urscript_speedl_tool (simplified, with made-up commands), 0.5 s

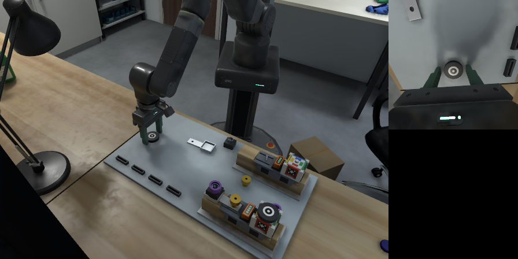R -132 650 708, 0 100 0, -56 0 -83, 61. Base. Camera 1425, 1 66 75, 100 -2 0

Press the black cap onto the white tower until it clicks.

speedl(in_tool([0.000, 0.000, 0.000, 0.01, 0.00, 0.00]), a=5)
rq_move(171)
set_base([0.000, 0.000, 0.000])
